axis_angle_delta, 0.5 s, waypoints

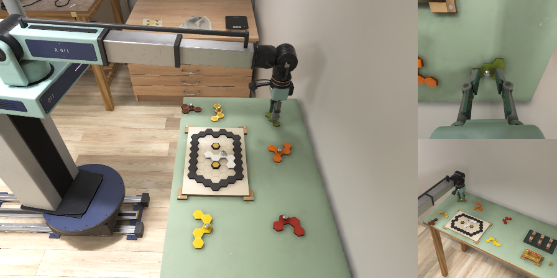R 930 79 896, 0 0 -100, -17 98 0, 32. Base. Camera 826 -778 1606, -11 69 -72, 99 16 0

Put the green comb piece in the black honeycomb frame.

position: -0.1 0.0 -1.2
base: 0.0 0.0 0.0
